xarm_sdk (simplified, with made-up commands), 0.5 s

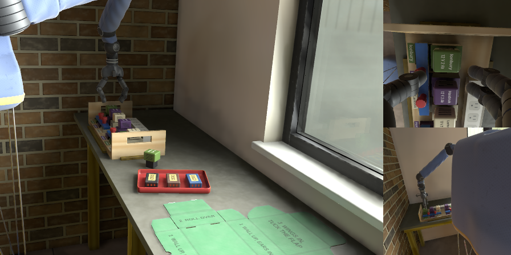R 777 128 1009, 2 -1 -100, 90 -44 2, 65, tips 0 -45 176, 15 43 178, -15 43 178. Base. Camera -558 -1624 1518, 71 64 -28, 68 -73 6
arm.set_servo_cartesian([777.4, 128.4, 1008.9, 178.9, 0.3, 63.9])
arm.set_gripper_position(364)
arm.move_thumb(0.0, -44.6, 176.3)
arm.move_index(15.2, 42.7, 177.8)
arm.move_middle(-15.2, 43.3, 177.8)
base.move(0.0, 0.0, 0.0)

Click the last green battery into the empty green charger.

arm.set_servo_cartesian([734.9, 19.4, 1022.1, 179.5, 0.5, 55.0])
arm.set_gripper_position(367)
arm.move_thumb(0.0, -44.3, 176.3)
arm.move_index(15.2, 43.4, 177.8)
arm.move_middle(-15.2, 43.8, 177.9)
base.move(-0.2, 0.0, 0.0)
